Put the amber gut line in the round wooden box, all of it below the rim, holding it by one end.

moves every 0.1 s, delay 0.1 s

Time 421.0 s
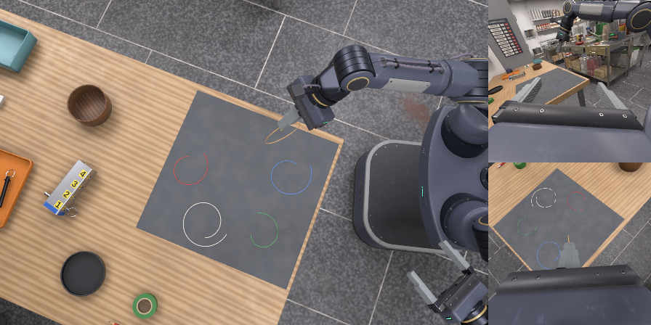C578 R522730322447581475457500590000e627708341 L601729246441507581578531554110e694692238

hold
B501497503
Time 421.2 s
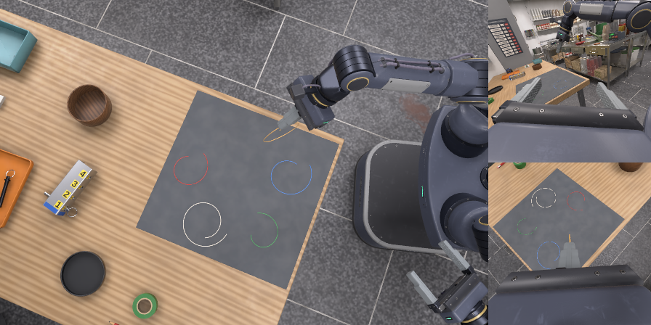C578 R522730322447581475457500590000e627708341 L601729246441507581578531554110e694692238

B502492508
B504486513
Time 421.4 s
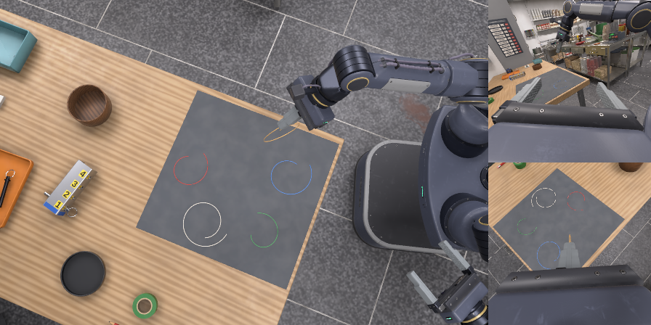C578 R522730321447581475456500590000e627708342 L602729246441507580578531555110e695692240

B506480518
B508475524
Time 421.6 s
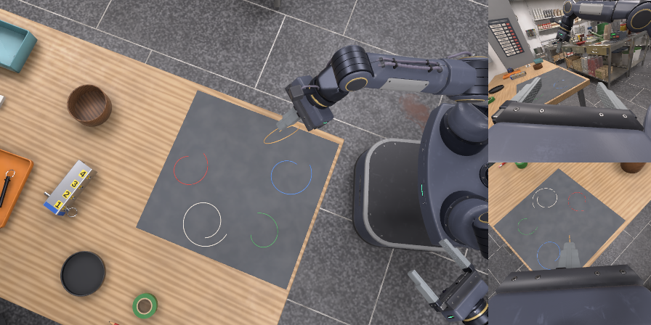C578 R522730321448581474455500589000e626708343 L602729247440507579577531556110e695692242

R501499501 B509470529
B511465534
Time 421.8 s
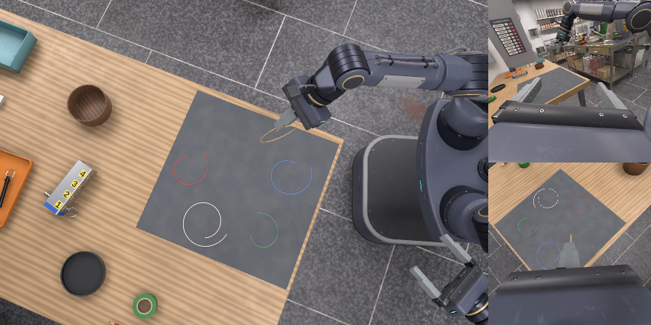C578 R520730321449581472451500587000e622708348 L603729250436507577575531559110e697692251

B513461537
B515456543
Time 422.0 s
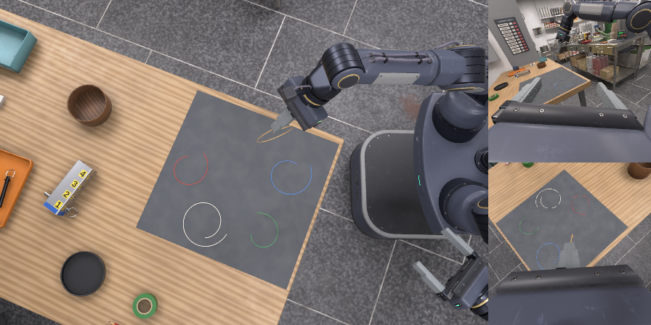C578 R518729319450581469447500585000e618708352 L605729253432507573571531563110e698692260

B516452546
B517448550
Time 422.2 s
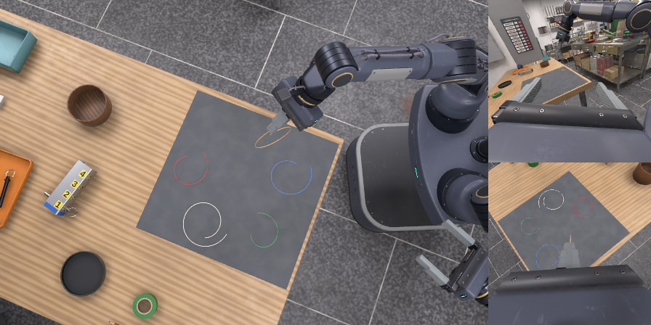C578 R515730319452581467443500582000e616708355 L606729257429507570568531566110e699692265

B519443555
B520442556
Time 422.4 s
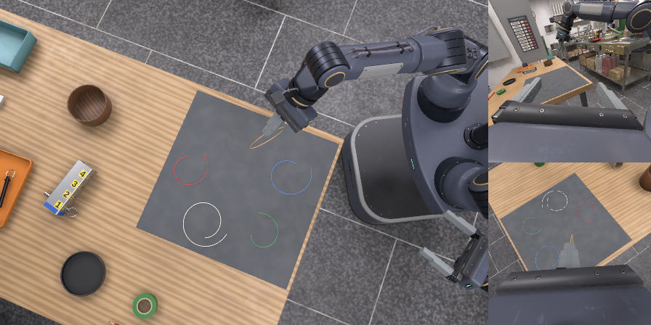C578 R513729316455581463437500577000e610708360 L608729262424507564563530571110e699692277

B522438560
B523435563
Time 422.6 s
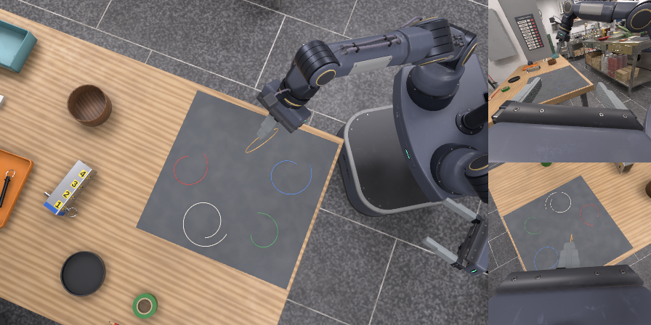C578 R510729315458581460431500572000e603708366 L609729268419507558557531576110e699692290

B523433565
B524431568
